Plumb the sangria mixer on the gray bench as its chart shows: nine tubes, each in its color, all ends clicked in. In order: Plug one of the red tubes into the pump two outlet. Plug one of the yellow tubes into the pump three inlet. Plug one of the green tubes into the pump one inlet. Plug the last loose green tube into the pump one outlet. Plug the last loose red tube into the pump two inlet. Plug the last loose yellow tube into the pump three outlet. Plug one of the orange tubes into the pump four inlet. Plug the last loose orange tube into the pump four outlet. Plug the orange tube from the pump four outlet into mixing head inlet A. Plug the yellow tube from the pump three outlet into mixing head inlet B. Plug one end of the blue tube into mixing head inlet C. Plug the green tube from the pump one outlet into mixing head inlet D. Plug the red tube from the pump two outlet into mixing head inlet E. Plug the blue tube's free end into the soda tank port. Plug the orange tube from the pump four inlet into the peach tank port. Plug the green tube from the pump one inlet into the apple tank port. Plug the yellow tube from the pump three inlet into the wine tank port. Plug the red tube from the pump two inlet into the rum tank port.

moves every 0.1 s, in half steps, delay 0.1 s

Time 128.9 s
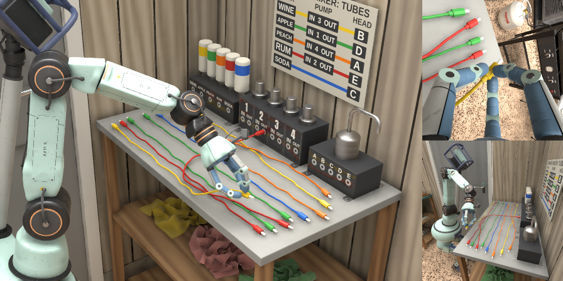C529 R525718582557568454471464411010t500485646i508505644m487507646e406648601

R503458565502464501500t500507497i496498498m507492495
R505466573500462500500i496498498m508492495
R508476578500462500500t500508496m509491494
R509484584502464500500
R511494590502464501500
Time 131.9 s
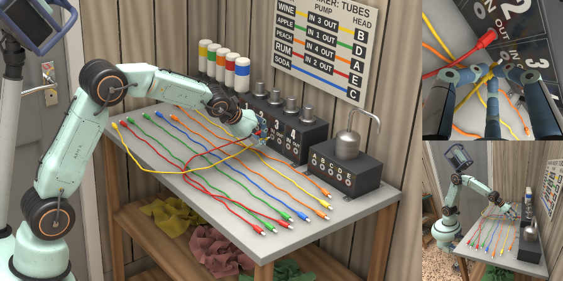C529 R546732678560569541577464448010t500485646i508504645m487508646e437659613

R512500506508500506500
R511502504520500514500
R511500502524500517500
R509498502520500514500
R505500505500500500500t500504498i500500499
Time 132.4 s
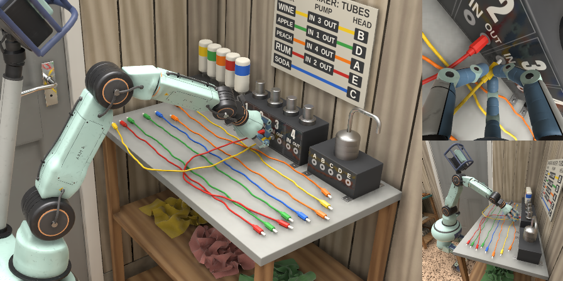C529 R549733680554569549579477444010t500485646i508504645m487508646e440661614

R504502507480500484500t500505498i498499499m505494497
R502500508470500478500t500506497i497499498m506494496
R502500508468500477500t500507497m507493495
R502500508468500477500i496498498m509493495
R502500508473500480500t500508496i495497497m510493494
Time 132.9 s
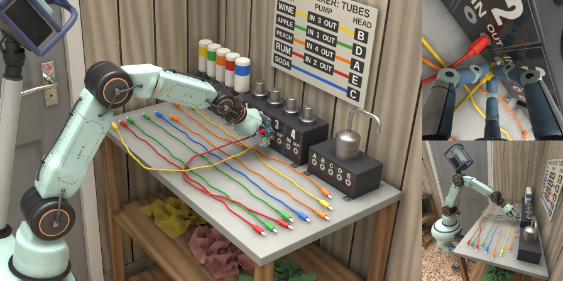C529 R549733680560569540577464448009t500485646i507504644m487507646e439661616

R505500505495500495500m510493495
R507500503517500510500i496497498
R508500500522500515500
R506500501517500512500
R504500501512500506500
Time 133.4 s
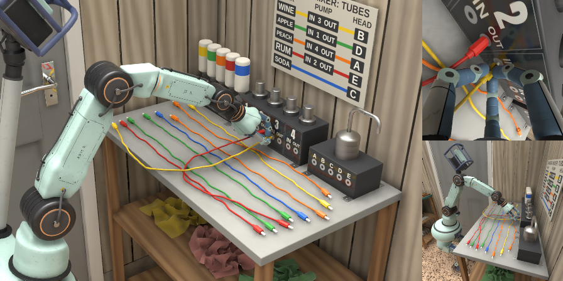C529 R550732681562569537576459449008t500485645i507504643m487507646e440661616

hold
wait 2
R500500502t500504498i499499499m505496497
R498500500t500501500i500500501m501500500
R498500499t500498500i502501500m498501500
R495500495t500498500
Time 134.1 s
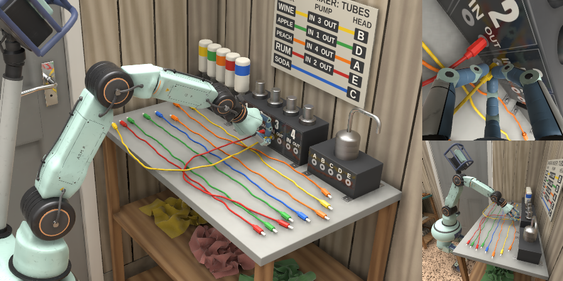C529 R550732681560569541577464447009t500485646i506503643m487507646e440661615

R488500493500498500500
R483500490
R483498488
R485498489i504503501
R490500494500498500500i506504502m499501500
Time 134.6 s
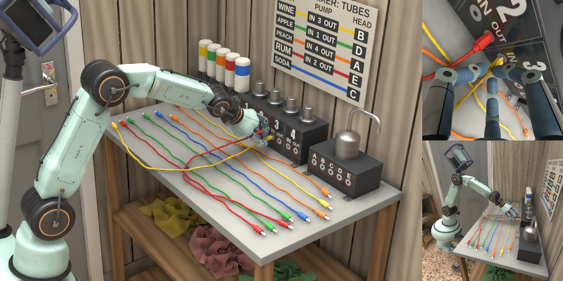C529 R546732679560568541577464448012t500483646i508504643m485508646e437659614

Rt500499501i506504503
Ri505503502
Rt500499501
Rt500504501i497498501m504498501
Rt500505500i497498500
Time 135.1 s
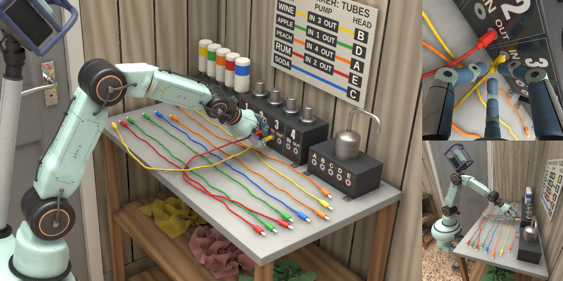C529 R545732678560568542578464449019t500482646i515509646m484509646e436658613

Rt500505500i496498500m504498500
Rt500506500i495497500m505497500
Rt500505500m505497500
Rt500505500i496498500m505497500
Rt500506500i495497500m506497500
